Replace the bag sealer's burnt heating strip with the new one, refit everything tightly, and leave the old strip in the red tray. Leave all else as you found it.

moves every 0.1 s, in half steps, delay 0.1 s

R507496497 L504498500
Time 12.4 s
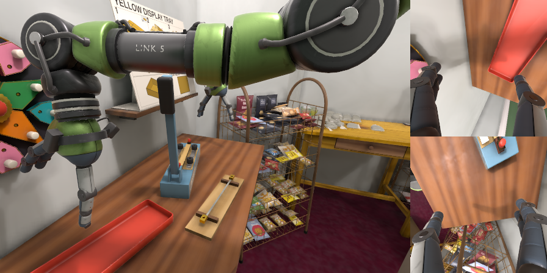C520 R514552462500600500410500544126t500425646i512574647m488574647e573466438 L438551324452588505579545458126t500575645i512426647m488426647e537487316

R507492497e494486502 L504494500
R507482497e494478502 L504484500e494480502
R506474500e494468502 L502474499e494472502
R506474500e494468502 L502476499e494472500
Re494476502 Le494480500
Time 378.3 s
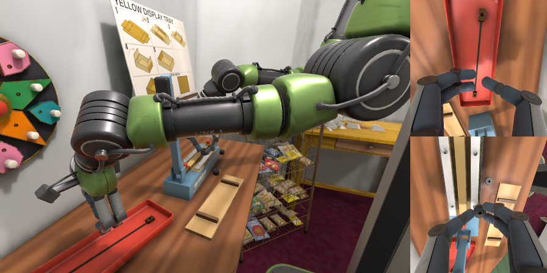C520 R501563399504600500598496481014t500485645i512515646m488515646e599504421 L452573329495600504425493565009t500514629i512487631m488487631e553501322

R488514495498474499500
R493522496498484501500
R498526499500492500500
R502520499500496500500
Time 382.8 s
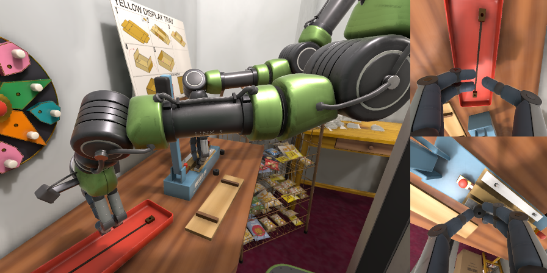C520 R499572397499600506475494597014t500484645i512514646m488515646e577495422 L452573329495600504425493565009t500514629i512487631m488487631e553501322

R501498502499634502500
R501498502499634502500
R501498502499634502500
R501498502499628502500
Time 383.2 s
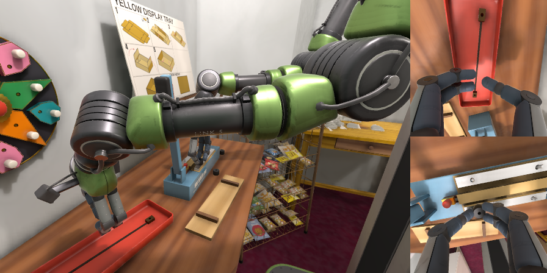C520 R498572397504600505551493586014t500484645i512514646m488515646e589500423 L452573329495600504425493565009t500514629i512487631m488487631e553501322

R501498502499592504500
hold
hold
hold
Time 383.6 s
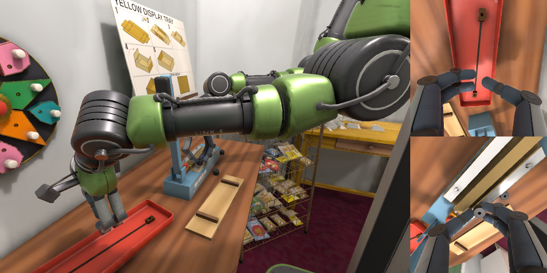C520 R498572398505600502586494551014t500484645i512514646m488515646e595502422 L452573329495600504425493565009t500514629i512487631m488487631e553501322

hold
hold
R502498501500492500500t500505499i500497499m500496499
R504498501500478500500t500499500i500499500m500499500
R504498501500452500500t500498500i500501500m500501500
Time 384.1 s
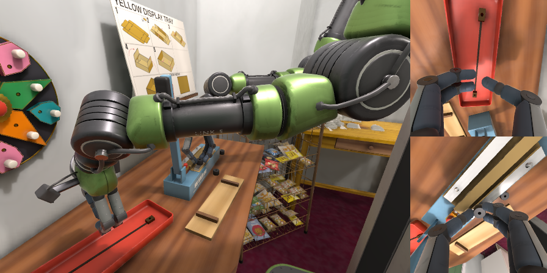C520 R498572398505600503585495552014t500483645i512515646m488515646e595502422 L452573329495600504425493565009t500514629i512487631m488487631e553501322

R504498501500422500500t500497500i500503500m500503500
R504498501500396500500t500497500i500504500m500504500
R504498499498380501500i500504500m500504500
R502498499498372501500t500498500
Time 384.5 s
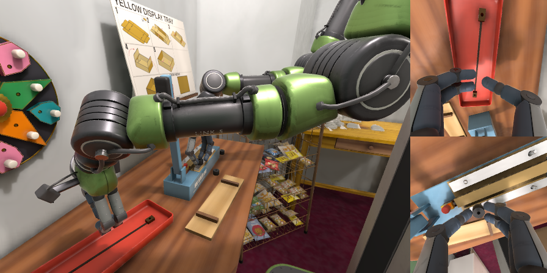C520 R499572398503600505552494585021t500479646i512518646m488518646e592501423 L452573329495600504425493565009t500514629i512487631m488487631e553501322

R500498500498370501500
R502498499498370499500i500501500m500502500
R502496501498370499500i500501500
R504496501498368499500i500501500
